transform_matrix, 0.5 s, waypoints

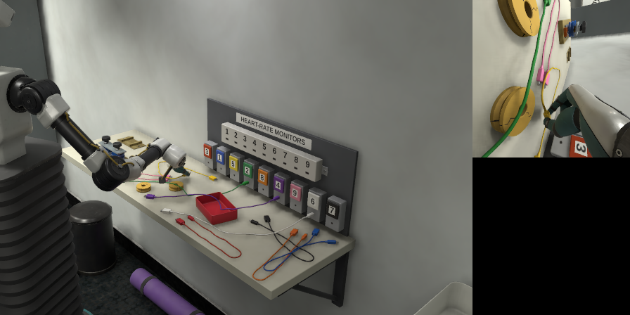R 507 -436 891, 64 -29 -71, 41 91 0, 0, tips 15 36 124, 16 57 125, 7 45 63, -10 43 56, -22 42 51. Base. Camera -1218 -1361 1829, 85 34 -41, 38 -93 1
matrix: -0.645 0.411 0.644 0.507 0.288 0.912 -0.293 -0.436 -0.708 -0.003 -0.707 0.891; gripper: 0.000; thumb: 0.015 0.036 0.124; index: 0.016 0.057 0.125; middle: 0.007 0.045 0.063; ring: -0.010 0.043 0.056; little: -0.022 0.042 0.051
base: 0.000 0.000 0.000

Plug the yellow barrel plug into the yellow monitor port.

matrix: -0.705 0.108 0.701 0.519 0.077 0.994 -0.076 -0.442 -0.705 0.000 -0.710 0.889; thumb: 0.017 0.050 0.119; index: 0.019 0.043 0.119; little: -0.021 0.041 0.051
